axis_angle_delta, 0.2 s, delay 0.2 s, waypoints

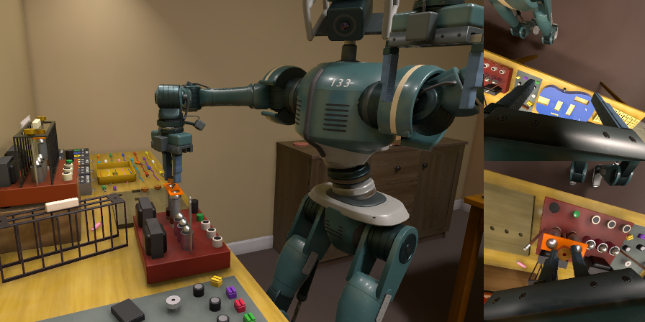R 434 -204 166, 0 0 -100, -30 96 1, 25. L 252 332 408, 0 0 -100, 0 100 0, 110. Base. Camera 767 612 437, -54 -80 -25, -83 56 2

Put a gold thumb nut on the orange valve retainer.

right position: 0.0 -0.1 -1.2; rotation: 0.24 -0.90 -0.35 0.1; gripper: 0.0
left position: 0.0 0.0 0.0
base: 0.0 0.0 0.0
